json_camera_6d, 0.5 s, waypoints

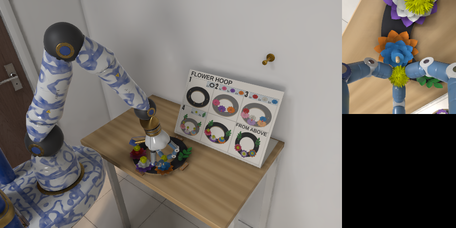R -24 175 1035, 24 77 59, 47 -63 62, 21, tips 0 -18 132, 16 9 132, -16 9 132. Base. Camera 777, -8 -83 -56
{"arm": {"position": [-0.024, 0.175, 1.035], "rotation": [-0.848, -0.129, 0.514, 0.471, -0.628, 0.620], "gripper": 0.021, "thumb": [0.000, -0.018, 0.132], "index": [0.016, 0.009, 0.132], "middle": [-0.016, 0.009, 0.132]}, "base": [0.000, 0.000, 0.000]}

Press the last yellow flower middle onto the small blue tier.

{"arm": {"position": [-0.029, 0.192, 1.046], "rotation": [-0.848, -0.130, 0.513, 0.471, -0.627, 0.620], "gripper": 0.006, "thumb": [0.000, -0.005, 0.122], "index": [-0.002, -0.002, 0.117], "middle": [0.003, -0.002, 0.116]}, "base": [0.000, 0.000, 0.000]}
